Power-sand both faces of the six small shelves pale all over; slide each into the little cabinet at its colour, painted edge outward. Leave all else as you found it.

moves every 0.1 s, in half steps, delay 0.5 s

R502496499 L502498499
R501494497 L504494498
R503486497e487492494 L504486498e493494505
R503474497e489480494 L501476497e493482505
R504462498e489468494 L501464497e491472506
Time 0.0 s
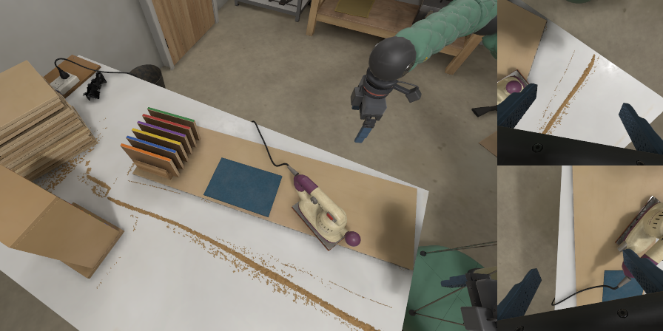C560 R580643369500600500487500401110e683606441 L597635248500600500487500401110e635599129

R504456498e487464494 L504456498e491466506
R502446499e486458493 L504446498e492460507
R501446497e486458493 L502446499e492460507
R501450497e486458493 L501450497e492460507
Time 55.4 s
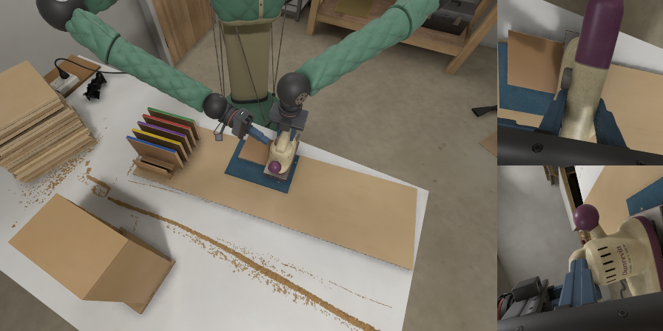C560 R518671374581522446482598512000e372592440 L533676382500600500594499465034e634592454

R503496501
hold
hold
hold
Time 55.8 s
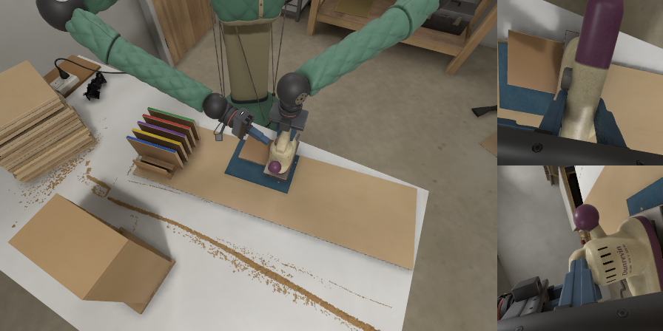C560 R518671374581522446482598512000e372592440 L533676382500600500594499465034e634592454

hold
hold
hold
hold
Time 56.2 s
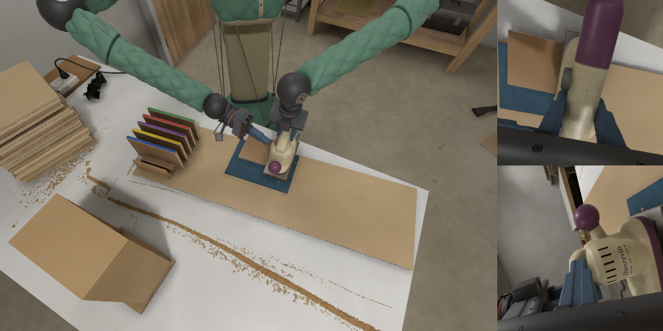C560 R518671373581522446482598512000e372592440 L533676382500600500594499465034e634592454

R500498504 L501512508
R496498506 L499512509
R494496507 L495514509
R491496506 L491514510
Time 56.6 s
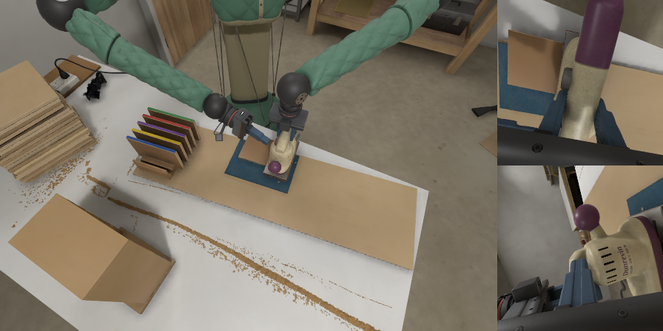C560 R518671373581522446482598512000e372592440 L533676382500600500594499465034e634592454

R490496506 L490514513
R490498506 L491514510
R491498506 L491514510
R494498507 L489514511
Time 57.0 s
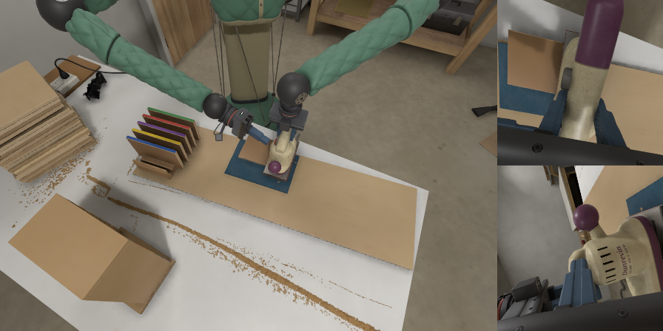C560 R517671374581522445482598512000e371592440 L533676382500600499594499465034e634592454

R492496507 L487512512
R490496506 L487514512
R490496506 L488514513
R491498506 L489512511
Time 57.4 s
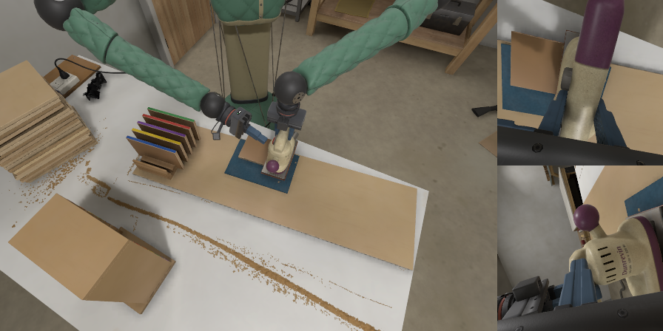C560 R515671375581522445482598512000e369593442 L531676383501600499593499464034e633592453

R491498506 L487514512
R490498506e498510501 L489512511
R492496507 L489512511
R492496507 L487514512
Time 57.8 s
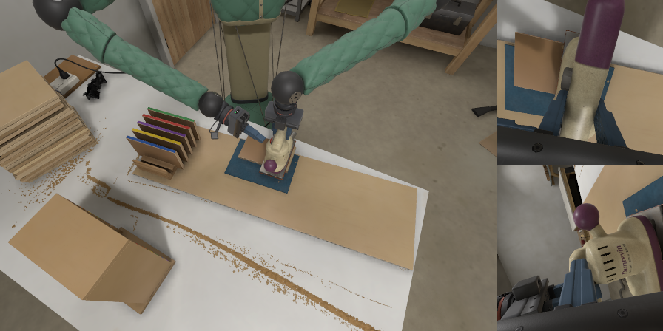C560 R513671376581522445482598512000e367593443 L529676384501600499593499464034e632592452

R492496507 L489514511
R491496506 L489512511
R491498506 L490514513
R491498506 L491514510
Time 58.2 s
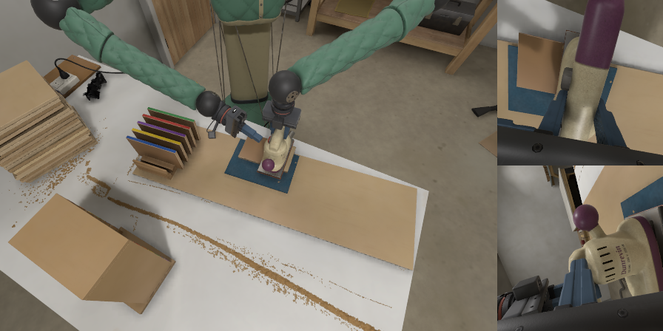C560 R511671376581522445482598512000e365592444 L527676385501600499593499464034e631592451

R492496507 L489512511
R492496507 L487514512
R491498506 L490514513
R491498506 L491512510
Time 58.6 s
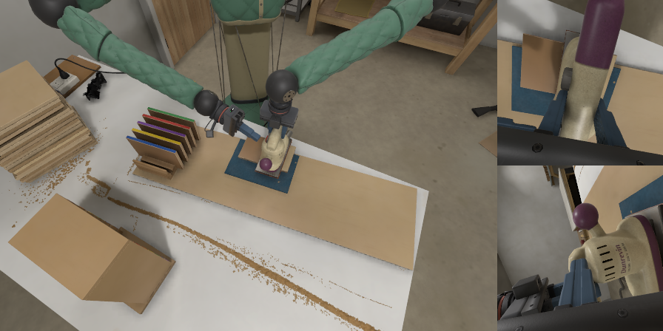C560 R509671377581522445482598512000e363593446 L525676385501600499593499464034e630592451

R491498506 L489512511
R492496507 L488514513
R492496507 L490514513
R492496507 L490512513
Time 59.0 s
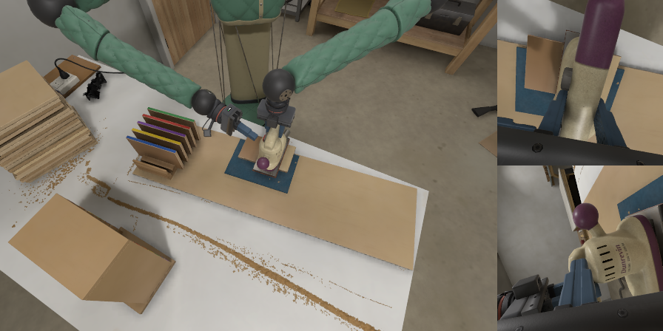C560 R507671378581522445482598512000e361593447 L523676386501600499593499464034e629593450

R492498507 L488514513e480516489
R492498507e496514502 L489512511e486516493
R493498505e498510501 L487514512e483518490
R493496505e498510501 L490514513e483516490
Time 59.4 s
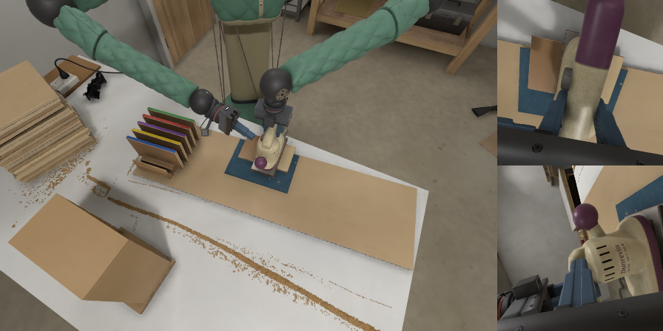C560 R505671379581522445482598512000e359594449 L521676387501600499593499464034e627593450

R491496506e498510501 L491512510
R491496506 L490512513
R491496506 L488514513
R492500507 L490514513
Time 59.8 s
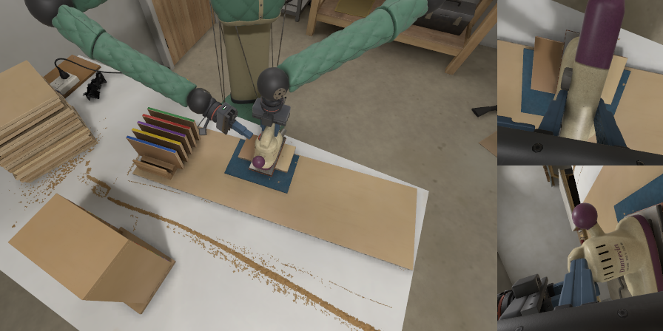C560 R503671380581522446482598512000e357594450 L519676388501600499593499464034e626592449

R492496507 L491512510
R494496507 L491514510
R494498507 L489512511
R492498507 L488512513
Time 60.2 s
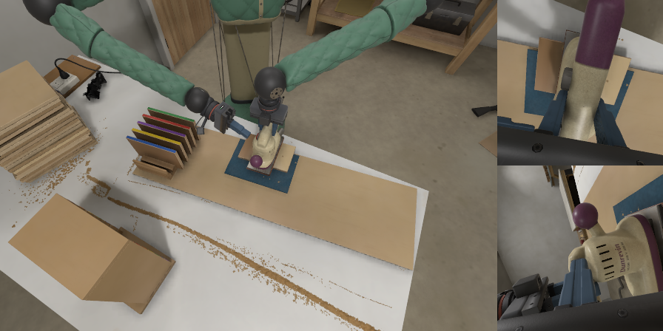C560 R501671381581522445482598512000e355594451 L517676388501600499593499464034e625591448

R491496506 L488514513
R491496506 L488514513
R492496507 L490514513
R494498507 L493512509
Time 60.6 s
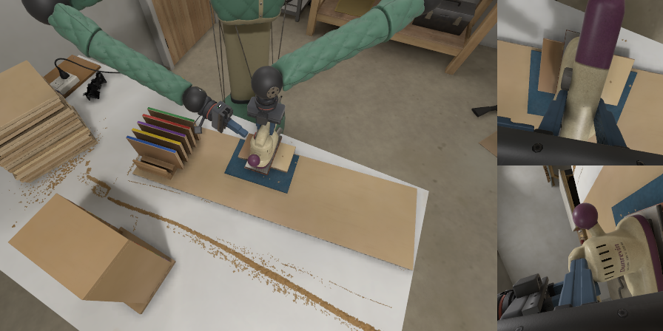C560 R499671382581522445482598512000e353594453 L516676389501600499593499464034e624591447

R494496507 L492514512
R492496507 L490514513
R492496507 L492514512
R493498505e500510500 L491514510
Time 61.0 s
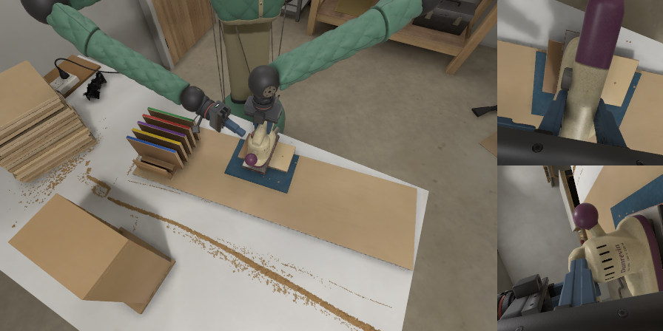C560 R497671383581522445482598512000e351595455 L513676390501600499593499464034e622591447

R493498505e500508500 L491514510
R494496507 L490514513
R492496507 L490512513
R491496506 L488514513
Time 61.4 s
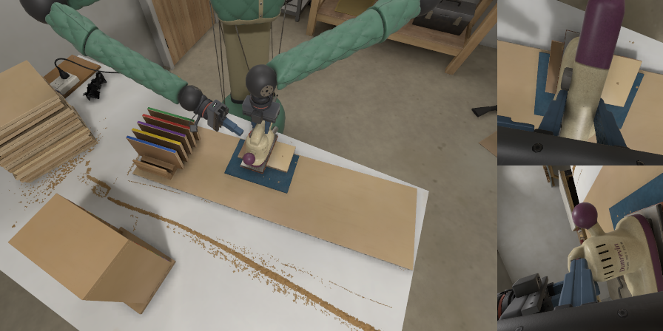C560 R495671384581522446482598512000e349595457 L511676391501600499593499464034e621591446

R492498507 L487514512
R494496507 L491512510
R494498507 L491514510
R494498507 L492514512
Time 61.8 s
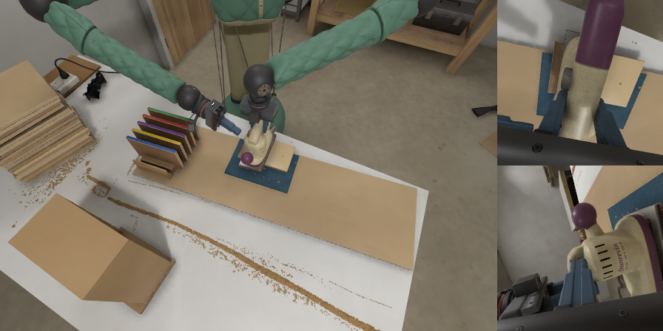C560 R493671384581522446482598512000e348595458 L510676391501600499593499464034e620592446

R494498507 L490514513
R494496507 L491514510
L491514510503500501500
hold
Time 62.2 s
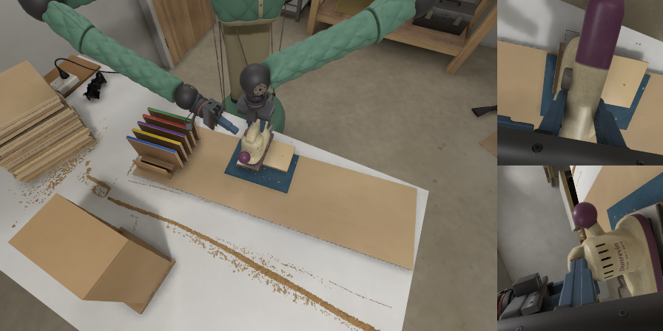C560 R491671385581522445482598512000e346596460 L507676392501600499593499464034e619592445

hold
L500514506
hold
hold
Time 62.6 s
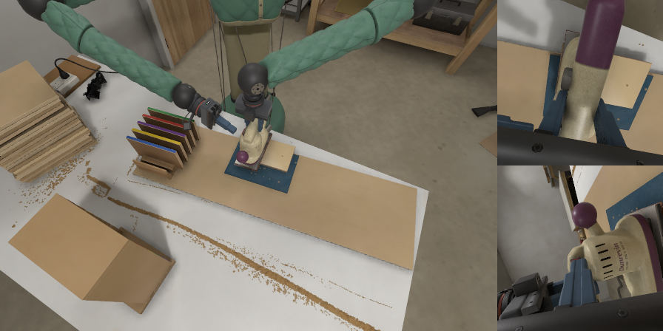C560 R489671386581522446482598512000e344596461 L505676393501600499593499464034e617592444

hold
hold
hold
hold
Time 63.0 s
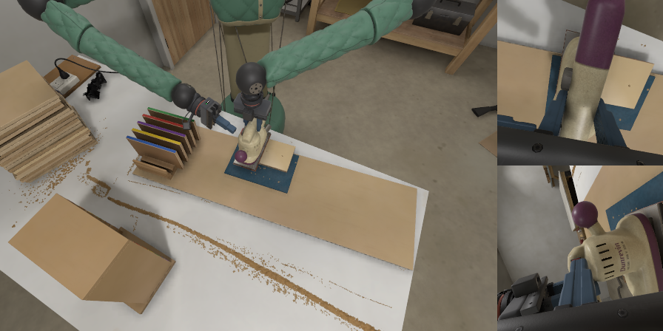C560 R489671386581522446482598512000e344596461 L505676393501600499593499464034e617592444

hold
hold
hold
hold
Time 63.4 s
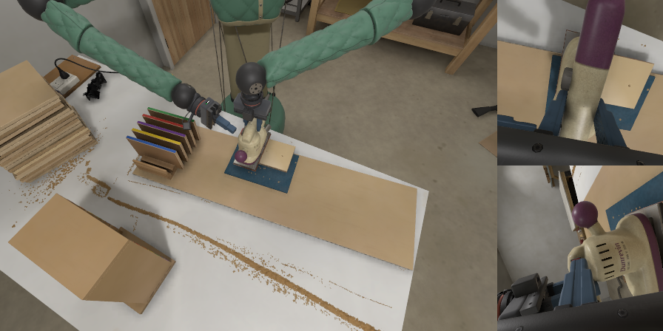C560 R489671386581522446482598512000e344596461 L505676393501600499593499464034e617592444

hold
hold
hold
hold
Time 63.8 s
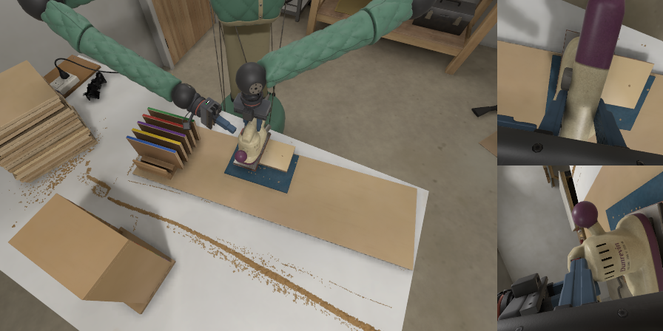C560 R489671386581522446482598512000e344596461 L505676393501600499593499464034e617592444

hold
hold
hold
hold
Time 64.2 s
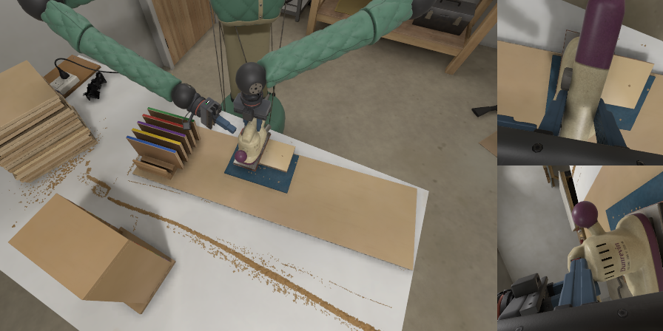C560 R489671386581522446482598512000e344596461 L505676393501600499593499464034e617592444

hold
hold
hold
R506496500
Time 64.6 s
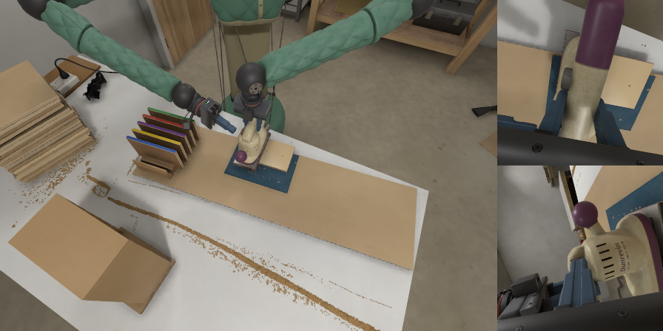C560 R489671386581522446482598512000e344596461 L505676393501600499593499464034e617592444

R512498497
R520498496
R526498496e528502474
R527496493e530502473
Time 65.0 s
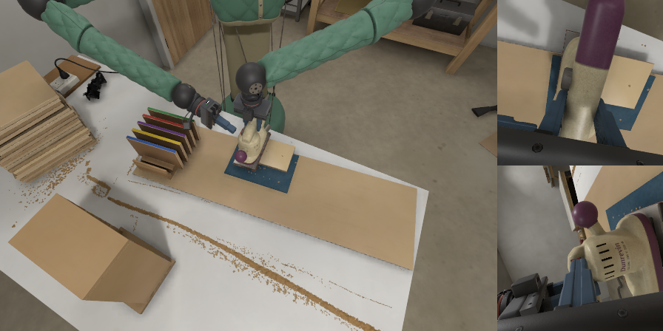C560 R489671386581522446482598512000e344596461 L505676393501600499593499464034e617592444

R524496495e525504477
R516496498
R513496501
R518496512
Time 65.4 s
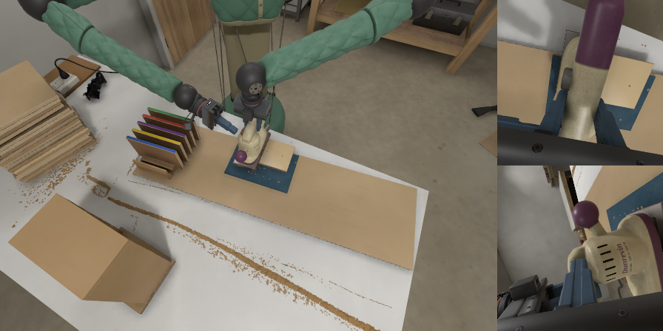C560 R492671385581522446482598512000e348596458 L505676393501600499593499464034e617592444

R522496521
R521496520500498500500
R513496510
R495498515
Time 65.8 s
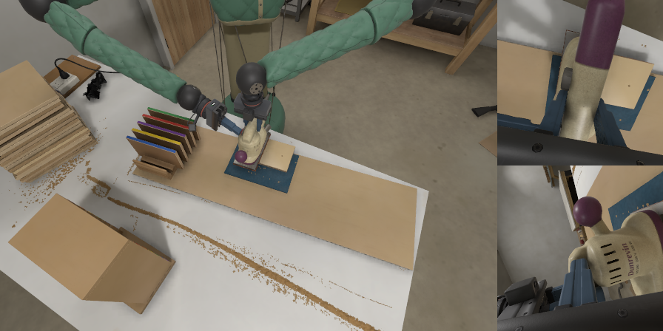C560 R494671384581522445482598512000e349595456 L505676393501600499593499465034e617592444

R479498522e476514521
R476496516
hold
hold
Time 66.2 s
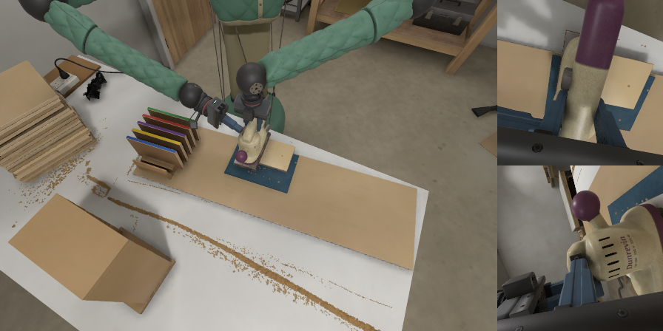C560 R495671386581522445482598512000e350594456 L505676393501600499594499465034e617592444

hold
R504498509500506500510 L503506507
R504498520503514501500e513494488 L501498508
R505496535503528503500e518488482 L501484508
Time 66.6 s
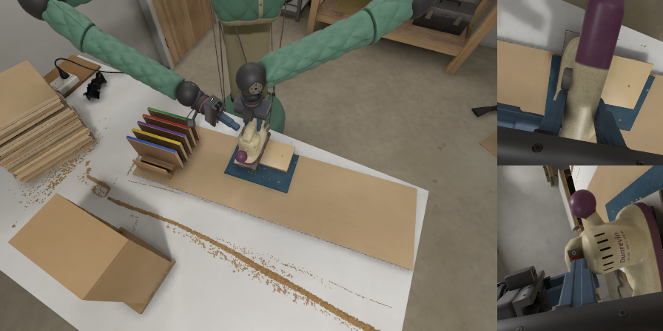C560 R492671389581522446482598512000e346595460 L505676393501600499593499465034e617592444

R504496548506538504513e524502479 L502468506
R504494557506544504500e527520476 L511454500
R503502561507546506509e526546474 L526452494
R505498561505548507500 L551456477
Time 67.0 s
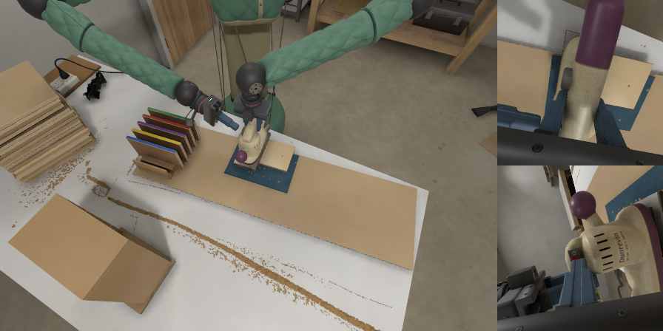C560 R492671390580522444482597513000e347593459 L505676393501600499593499465034e617592444

R506506558507548506511 L578474464
R518508551506546504500 L600486453
R529510544507544501513e596542433 L608488448
R540514544507542501500e614550430 L613488448500498500500e542510524
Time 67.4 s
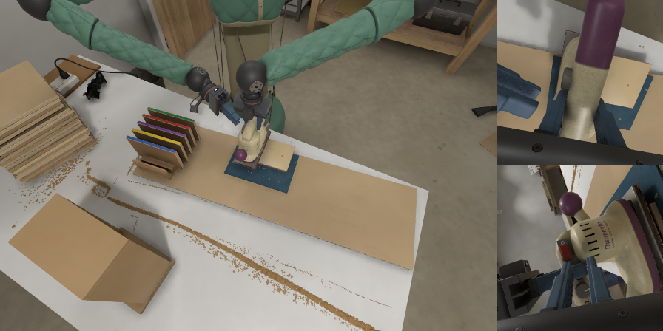C560 R492672398564526428484596521019e349593457 L505674393500600501593500464034e618591445

R544514540504542500512e623560435 L609488449e537508522
R546514540504542500500e623568446 L605486451e531506522
R544514540506540500513e616570457 L602486452e526508517
R535512533504530500500 L580486463e515512509
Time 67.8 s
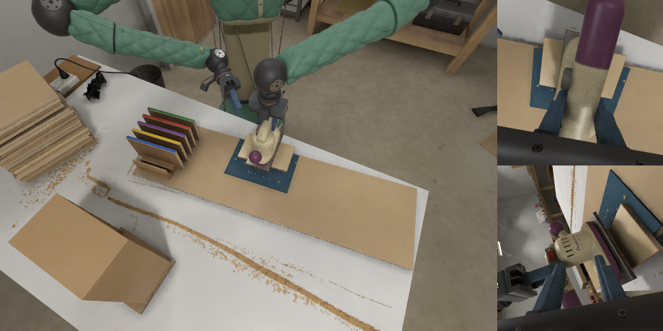C560 R494673411531533411490594532049e366604444 L523669385500600500593500464034e630589451

R522506521502522499500 L551486477e503508501
R513504516502516499500 L533486485e497506497
R516504517504514498500e550500486 L531486485e495510498
R518506518502514499500e588426467 L533488485499500498500e494510496
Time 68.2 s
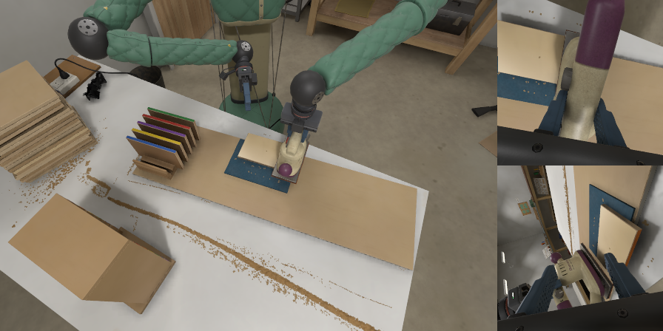C560 R503676419503538408500592538074e392617432 L546669373500600500593500464034e640590458

R521506520502518499509e629364456 L542488481e495512493
R527506524504524500500e652354466 L553488476e496514495
R526506526504526500513e642384483 L553486476e497510497
R518504523504520500500e597436495 L539486484e491506495
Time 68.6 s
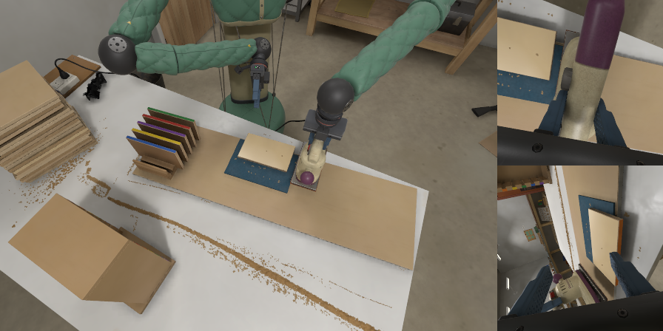C560 R508679424489541409506591540077e404623429 L559669367500600501594500465034e643590460

R507502517503514501500e554470500 L520486490e487506488
R497500510502508499500e522490500 L502484495e487508490
Re504500500 L496486500e486512486
R498498501 L497488503500500500500e487506488
